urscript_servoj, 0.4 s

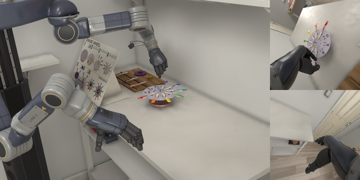R joints 2 43 -9 87 31 -92 -19, 568 -68 1009, 1 13 -99, 77 63 9, 96, tips 15 -12 123, 21 106 124, 4 106 125, -13 107 122, -28 104 102. L joints 50 91 115 67 100 89 16, 237 648 911, 2 28 -96, -76 62 17, 7, tips 15 -31 125, 15 -62 125, 7 -44 74, -10 -40 66, -22 -39 60. Torso joints 615. Base. Camera 1067 -600 1496, -57 71 -41, 80 60 -7
servoj([0.0368, 0.7425, -0.1635, 1.5172, 0.5465, -1.6068, -0.3370]) # right
rq_move(0) # right
set_thumb([0.015, -0.012, 0.123]) # right
set_index([0.021, 0.106, 0.124]) # right
set_middle([0.004, 0.106, 0.125]) # right
set_ring([-0.013, 0.107, 0.122]) # right
set_little([-0.028, 0.104, 0.102]) # right
servoj([0.8678, 1.5925, 1.9991, 1.1763, 1.7518, 1.5544, 0.2825]) # left
rq_move(237) # left
set_thumb([0.015, -0.031, 0.125]) # left
set_index([0.015, -0.062, 0.125]) # left
set_middle([0.007, -0.044, 0.074]) # left
set_ring([-0.010, -0.040, 0.066]) # left
set_little([-0.022, -0.039, 0.060]) # left
set_torso([0.615])
set_base([0.000, 0.000, 0.0000])

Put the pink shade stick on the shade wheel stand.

servoj([0.8896, 1.5691, 1.9494, 1.1234, 1.6604, 1.6387, 0.0481]) # left
rq_move(236) # left
set_thumb([0.015, -0.032, 0.125]) # left
set_index([0.016, -0.063, 0.125]) # left
set_middle([0.007, -0.044, 0.075]) # left
set_ring([-0.010, -0.040, 0.065]) # left
set_little([-0.021, -0.039, 0.060]) # left
set_base([0.000, 0.000, 0.0001])
